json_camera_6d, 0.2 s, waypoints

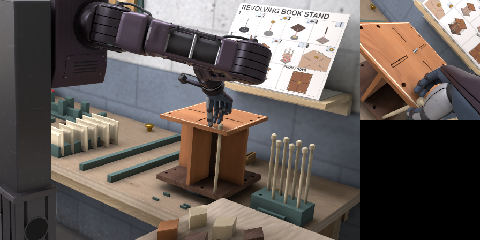R 99 4 1578, -6 96 27, 49 -21 85, 26, tips 13 20 105, 20 58 105, 6 59 105, -8 34 55, -18 33 50. Base. Camera 696, 6 -96 -27
{"arm": {"position": [0.099, 0.004, 1.578], "rotation": [-0.869, -0.184, 0.459, 0.490, -0.206, 0.847], "gripper": 0.026, "thumb": [0.013, 0.020, 0.105], "index": [0.020, 0.058, 0.105], "middle": [0.006, 0.059, 0.105], "ring": [-0.008, 0.034, 0.055], "little": [-0.018, 0.033, 0.050]}, "base": [0.000, 0.000, 0.000]}

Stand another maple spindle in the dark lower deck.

{"arm": {"position": [0.096, 0.003, 1.582], "rotation": [-0.869, -0.184, 0.459, 0.490, -0.206, 0.847], "gripper": 0.026, "thumb": [0.013, 0.019, 0.105], "index": [0.020, 0.058, 0.105], "middle": [0.006, 0.059, 0.105], "ring": [-0.008, 0.034, 0.056], "little": [-0.018, 0.033, 0.050]}, "base": [0.000, -0.001, 0.000]}
